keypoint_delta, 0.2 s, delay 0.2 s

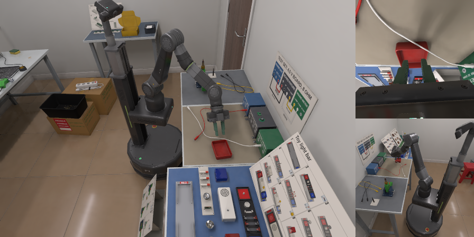R 182 821 746, 11 84 -54, 98 0 20, 26. Base. Camera 1699, -4 68 73, 100 6 0

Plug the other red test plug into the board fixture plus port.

R472503525438500524436500480 B500500500
